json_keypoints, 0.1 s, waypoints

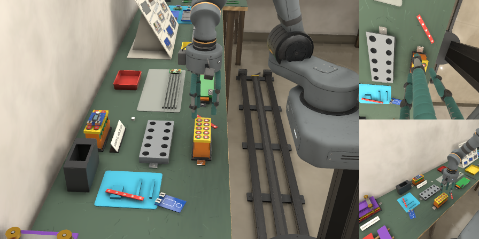R 399 -74 107, 0 1 -100, -60 -80 -1, 55. Base. Camera 388 1011 762, 6 -84 -54, -100 -7 0
{"arm": {"points": [398.3, -75.5, 226.8, 421.1, -44.1, 107.2, 376.2, -104.0, 106.4]}, "base": [0.0, 0.0, 0.000]}

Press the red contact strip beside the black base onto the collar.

{"arm": {"points": [388.1, -146.6, 214.4, 405.5, -124.5, 94.6, 370.9, -166.5, 94.1]}}
